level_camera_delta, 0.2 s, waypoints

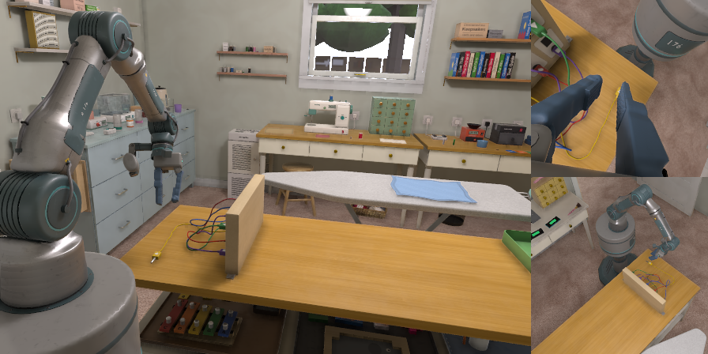R -301 420 1042, 9 85 -52, -99 1 -15, 28. Base. Camera 1382, 1 30 95, 100 -4 0

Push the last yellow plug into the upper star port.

R472589488494530501500 B500500500
